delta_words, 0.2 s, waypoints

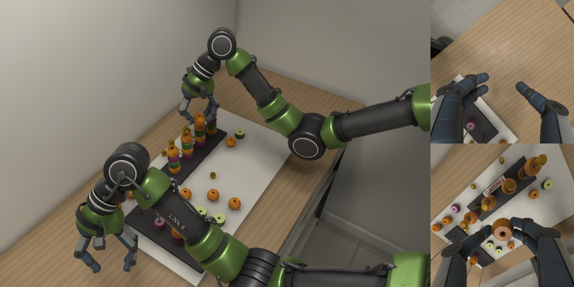R -48 689 788, 0 100 0, 92 0 40, 28, tips 0 -24 145, 12 21 146, -12 23 147. L -218 707 346, 6 94 -34, -98 0 -17, 46, tips 0 32 146, 12 -31 147, -12 -31 147. Base. Camera 900, 0 71 70, 100 0 0

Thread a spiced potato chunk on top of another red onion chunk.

R left 30 near 60 tipnear 1 ccw 3 close 14t500508498i500495499m500492498 L cw 1t500500500i500501500m500500500 B500500500
